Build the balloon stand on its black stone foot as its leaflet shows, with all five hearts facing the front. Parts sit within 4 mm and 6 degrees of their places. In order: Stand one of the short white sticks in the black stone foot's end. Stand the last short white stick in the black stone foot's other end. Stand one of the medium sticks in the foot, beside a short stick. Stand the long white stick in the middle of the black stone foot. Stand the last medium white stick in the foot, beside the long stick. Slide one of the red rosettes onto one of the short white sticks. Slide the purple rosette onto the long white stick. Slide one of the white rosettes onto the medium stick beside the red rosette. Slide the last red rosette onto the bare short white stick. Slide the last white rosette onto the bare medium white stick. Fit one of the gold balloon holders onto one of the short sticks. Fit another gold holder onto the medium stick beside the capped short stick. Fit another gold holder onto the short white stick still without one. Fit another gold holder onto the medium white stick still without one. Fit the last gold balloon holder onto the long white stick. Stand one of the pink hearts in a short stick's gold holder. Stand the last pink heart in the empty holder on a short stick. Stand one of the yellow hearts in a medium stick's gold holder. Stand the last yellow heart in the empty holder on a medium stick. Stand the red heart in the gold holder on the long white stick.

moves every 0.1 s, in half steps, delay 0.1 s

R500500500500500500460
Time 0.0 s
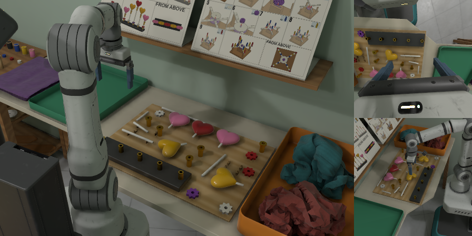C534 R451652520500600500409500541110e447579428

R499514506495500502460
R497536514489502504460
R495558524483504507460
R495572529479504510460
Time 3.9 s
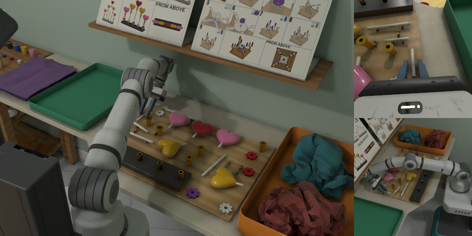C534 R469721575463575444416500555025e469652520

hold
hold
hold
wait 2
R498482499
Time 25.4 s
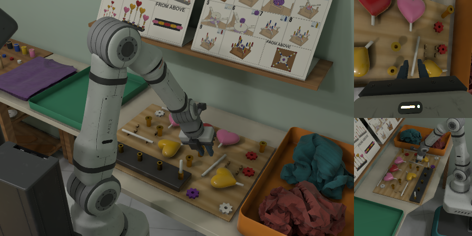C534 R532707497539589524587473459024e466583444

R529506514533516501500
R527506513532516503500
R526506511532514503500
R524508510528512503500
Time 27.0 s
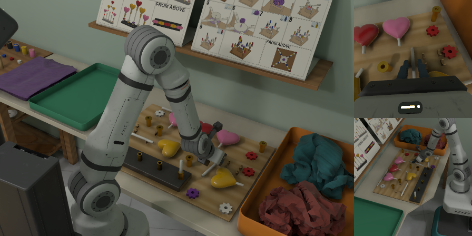C534 R542719502543574552577499436024e485590452

R500506500
hold
hold
hold
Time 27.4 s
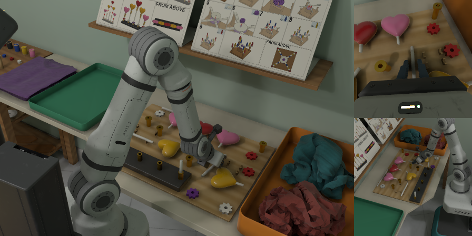C534 R542721502543574552577499436024e487591453

R500498500500500500476
hold
hold
hold
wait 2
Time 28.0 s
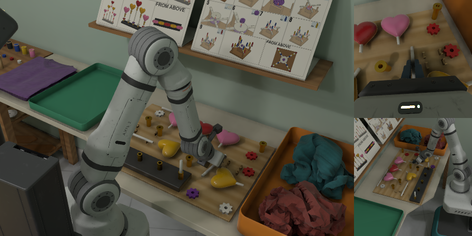C534 R542720502543574552577499436009e487591453

hold
hold
R496478498497498501500
R491456496494498499500
R479452492483494498500
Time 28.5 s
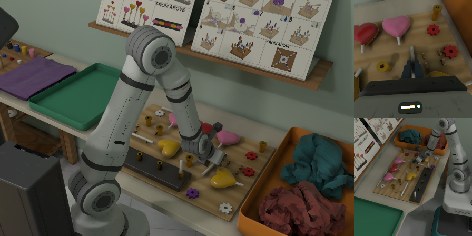C534 R542718502543575551577499437009e485590452

R470462492474488498500
R465470489470486498500
R460474487467484499500
R460476487465484498500
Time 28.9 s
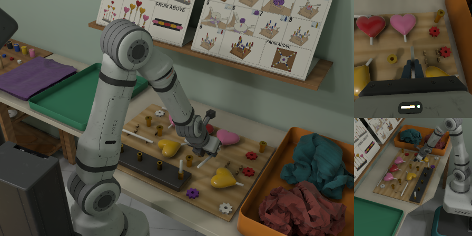C534 R535710500541582539582486445009e472584446

R462476487464484500500
R460478487466484501500
R458480486467482504500
R460480487467482504500
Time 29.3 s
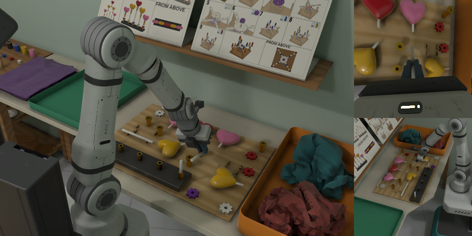C534 R527704497537590522588473460009e462582442

R461482489467482504500
R462482490465482503500
R462482490466482505500
R462484490466482505500
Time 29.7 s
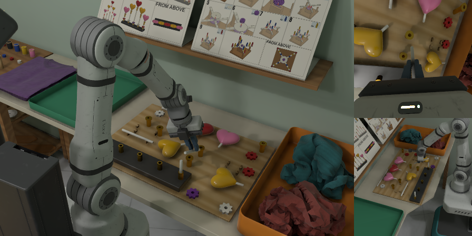C534 R519700495533594503593468480009e457581440

R461486489466482505500
R462486490466482505500
R464486491465484507500
R464488491465484507500
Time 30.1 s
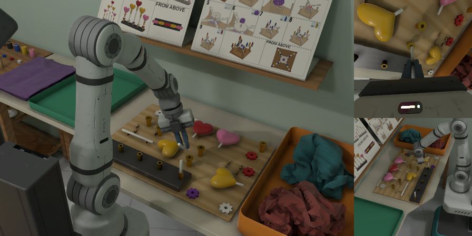C534 R510697492531594484595469501009e456581441

R463488493466484505500
R463488493468482506500
R463490493467482508500
R466490492465484507500
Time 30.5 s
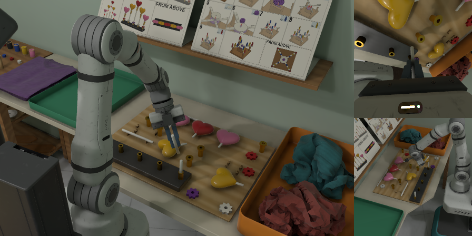C534 R502695491530589465595476520009e456582446

R466490492466484505500
R466490492466484505500
R467492495466484505500
R470494496468484506500
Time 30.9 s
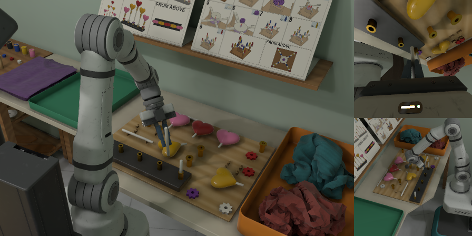C534 R495693489532579447592487536009e456583454

R473500496472486506500
R479508494478490504500
R484516496483492503500
R492514498490496502500
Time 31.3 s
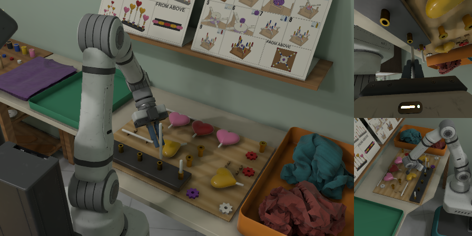C534 R490693488535569436589498546009e455586462

hold
hold
hold
hold
R500504500
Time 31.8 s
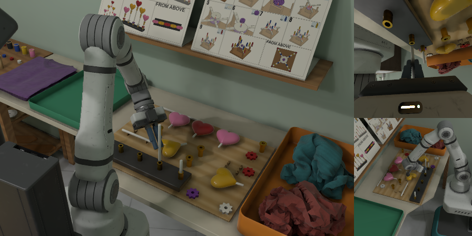C534 R489695488535567435588500547009e455587465

R502510501
R501510503
R500510500
R498510499
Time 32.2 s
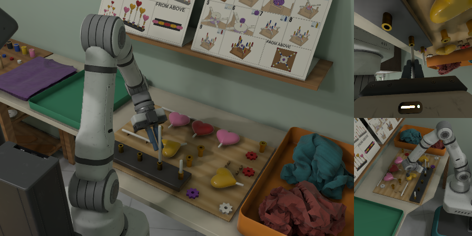C534 R489696489535567435588500547009e455588466

R500510500
R500510500
R500512500
R500512500
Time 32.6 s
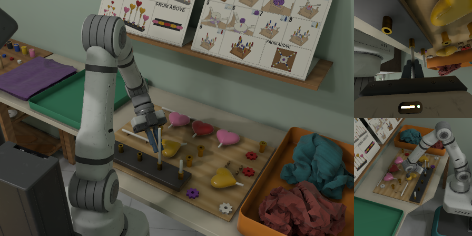C534 R489699489535567435588500547009e455588468

R500512500
R500510500
R500510500
R500512500
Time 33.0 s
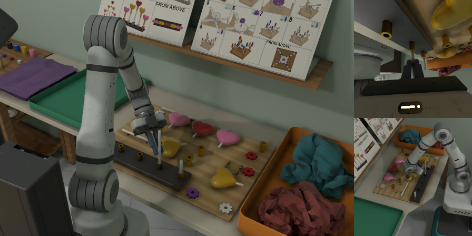C534 R489701489535567435588500547009e456589470

R501512498
R500510500
R500510500
R500510500
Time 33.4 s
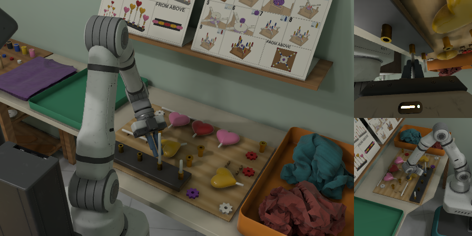C534 R489704489535567435588500547009e456590471

hold
hold
R500500500500500500515
hold
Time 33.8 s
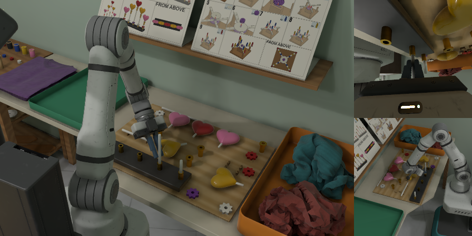C534 R489705489535567435588500547009e456591472

hold
hold
hold
hold
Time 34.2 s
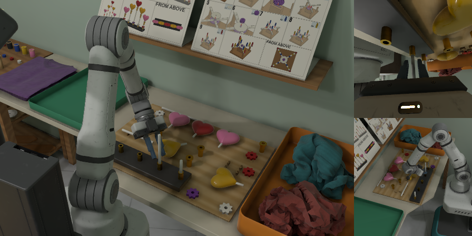C534 R489705489535567435588500547024e456591472

hold
hold
R494486517504498500500
R487474536507496499500
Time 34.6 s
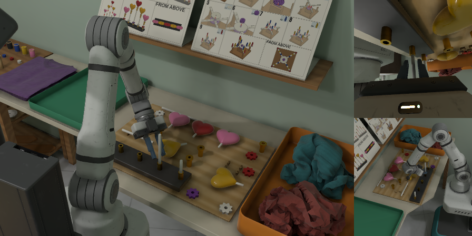C534 R489705489535567435588500547024e456591472

R489480544516494499500
R499494547523490498500
R506504546530486497500
R506508546535484497500
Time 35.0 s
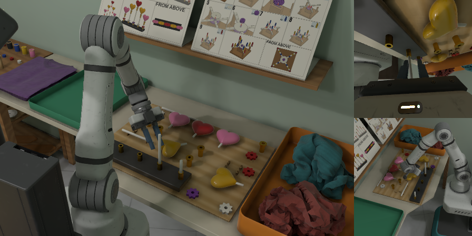C534 R488701499540575447585492552024e454589469

R507510544537484498500
R511512546537486498500
R512512544534484499500
R512512544534484499500
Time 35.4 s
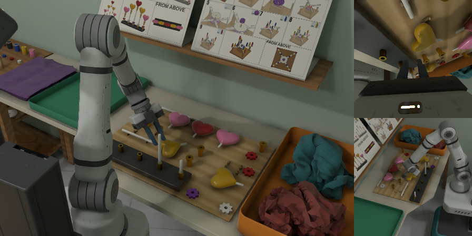C534 R490704508545585473579476557024e452586462

R510510543536484500500
R511510546536484500500
R512508547535484502500
R512508548537484503500
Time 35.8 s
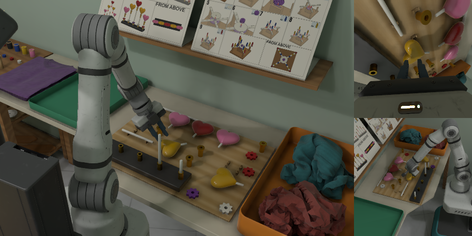C534 R492706518547588500572461558024e452584458

R511504550536484505500
R510502552535484506500
R510500556533482510500
R510496561531482513500
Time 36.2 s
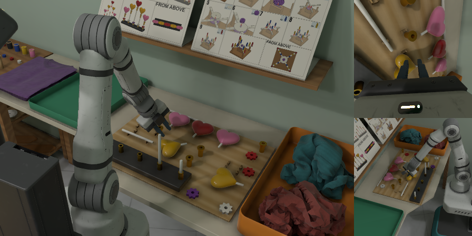C534 R494707529542586528567450555024e454584456

R508492564529482519500
R506492568525480521500
R504494572521480524500
R501500574520480528500
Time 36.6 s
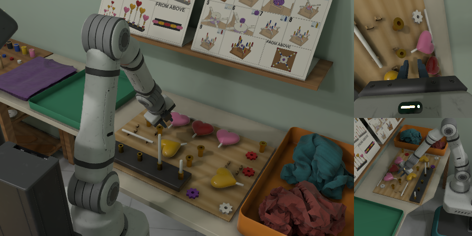C534 R496706543524583550566448554024e458585458

R498504575514480530500
R497510572510478530500
R495512572507478530500
R498510571502478532500
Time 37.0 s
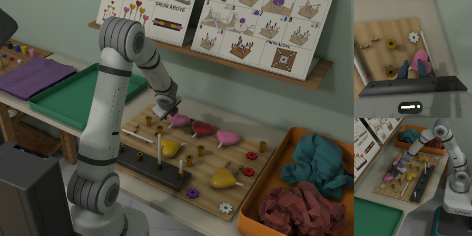C534 R495708558498581559568458560024e466590467

R500508567495478531500
R502508564492478530500
R503510562490478529500
R506510559490478529500
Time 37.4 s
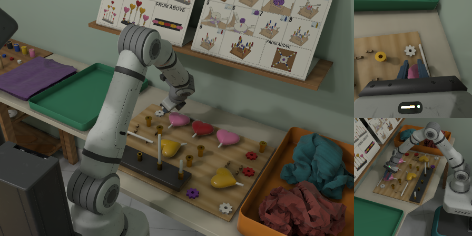C534 R495710572471580553565476572024e476599479

R508512551489480526500
R509510545488482523500
R506510537490484520500
R505508530492488516500
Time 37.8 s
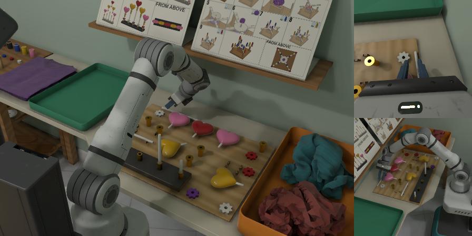C534 R497712583450577540556494583024e485614492

R504504515497494510500
R502500505
hold
R500500500500500500500
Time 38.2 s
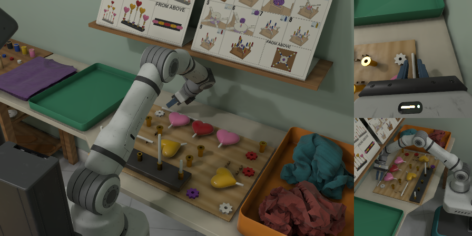C534 R498713586444574536553499585024e489621497

R500500500
R500502500
R498512499
R500524500
